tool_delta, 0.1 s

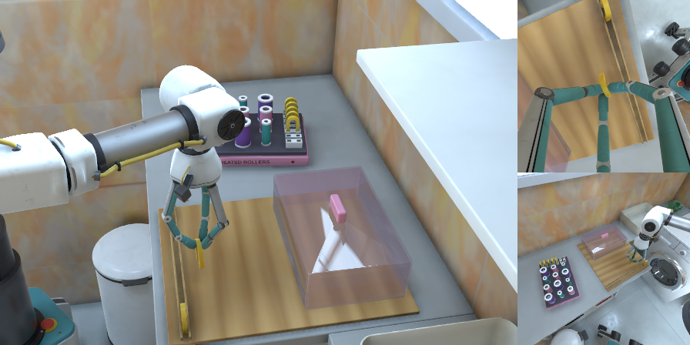R -99 752 855, 0 100 2, -77 -2 64, 7, tips 0 -8 199, 11 7 200, -8 4 199. Base. Camera 1678, 0 58 82, 100 0 0

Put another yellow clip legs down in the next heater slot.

R430520497498498478493t500503499i494495497m504501499 B500500500
